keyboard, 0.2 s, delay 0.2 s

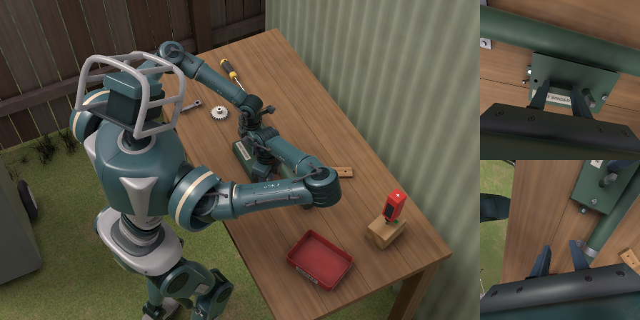R 41 1553 1098, 0 100 0, 50 0 87, 36. L -4 1618 1289, 0 100 1, 44 1 -90, 40. Base. Camera 1678, -2 80 61, 100 3 0

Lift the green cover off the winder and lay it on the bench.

L> r5 x40
